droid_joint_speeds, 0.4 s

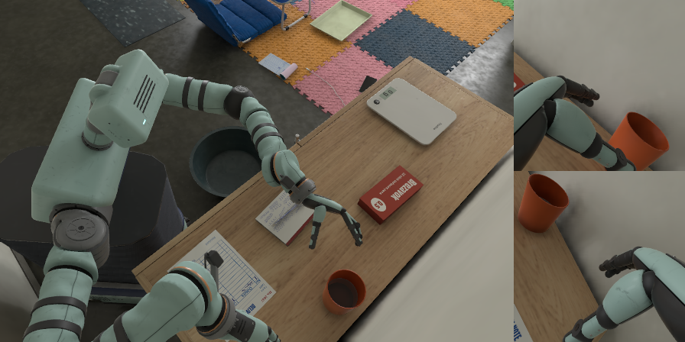R joints 104 109 -43 112 -129 110 -162, 553 -398 934, 0 0 -100, 93 -37 0, 81, tips 13 -10 103, 18 89 104, 3 90 105. L joints 110 24 -56 74 43 -45 137, 718 -207 903, 13 -95 -27, -99 -14 0, 81, tips 13 10 103, 18 -89 104, 3 -90 105. Torso joints 24. Camera 567 -484 1626, -3 53 -85, 100 5 0

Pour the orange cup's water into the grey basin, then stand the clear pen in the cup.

[0.00, 0.00, 0.00, 0.00, 0.00, 0.00, 0.00, 0.00, 0.000, 0.000, 0.000, 0.000, 0.000, 0.000, 0.000, 0.000, 0.000, -0.01, -0.11, 0.00, -0.12, -0.09, 0.06, -0.02, 0.00, 0.000, 0.000, 0.000, 0.000, 0.000, 0.000, 0.000, 0.000, 0.000, 0.000]
